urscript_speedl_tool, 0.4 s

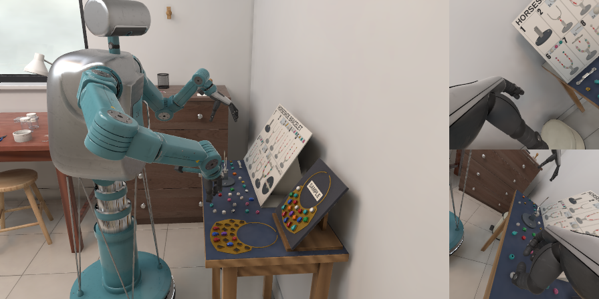R -30 539 940, 0 100 0, 30 0 95, 7, tips 17 31 106, 18 63 108, 6 43 74. L 1 423 1495, 0 100 0, -100 0 -8, 96, tips 15 12 123, 21 -106 124, 4 -106 125. Base. Camera 581, 1 36 93, 100 -2 0

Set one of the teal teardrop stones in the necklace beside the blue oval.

speedl(in_tool([0.065, 0.171, 0.042, 0.00, -0.01, -1.20]), a=5) # right
rq_move(236) # right
set_thumb([0.000, 0.000, 0.000]) # right
set_index([0.000, 0.000, 0.000]) # right
set_middle([0.000, 0.000, 0.000]) # right
speedl(in_tool([0.000, 0.000, 0.000, 0.00, 0.00, 0.00]), a=5) # left
rq_move(0) # left
set_thumb([0.000, 0.000, 0.000]) # left
set_index([0.000, 0.000, 0.000]) # left
set_middle([0.000, 0.000, 0.000]) # left
set_base([0.000, 0.000, 0.000])
